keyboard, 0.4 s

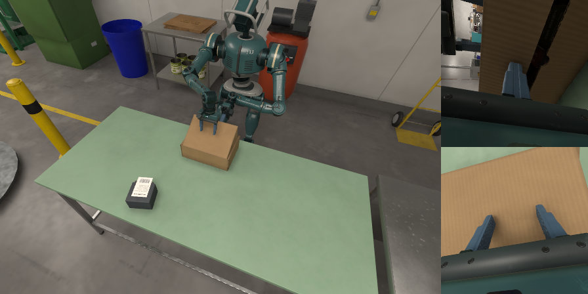R -52 857 909, -6 99 -15, -93 0 36, 70. L 22 882 1002, -35 28 -89, 9 96 27, 0. Base. Camera 1857, 2 74 68, 100 -2 0

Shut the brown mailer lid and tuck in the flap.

R> f3 w1 L> a2 f8 s6 k2 j1
